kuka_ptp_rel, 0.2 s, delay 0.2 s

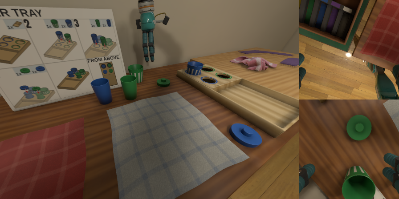R joints 77 72 -64 77 88 -91 -105, 517 -422 133, -10 -8 -99, -60 80 0, 102, tips 0 -60 145, 12 59 147, -12 59 147. L joints 73 106 -58 129 -77 80 -46, 337 361 218, 0 0 -100, 0 -100 0, 126, tips 0 75 145, 12 -74 147, -12 -74 147. Torso joints 461. Base. Head -45 38. Camera 168 -61 260, 56 -56 -62, -71 -71 0

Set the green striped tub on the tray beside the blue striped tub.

R: PTP_REL {A1 -0.65, A2 -0.71, A3 1.50, A4 0.75, A5 -0.20, A6 3.73, A7 0.19}
R: GRIP(102.1)
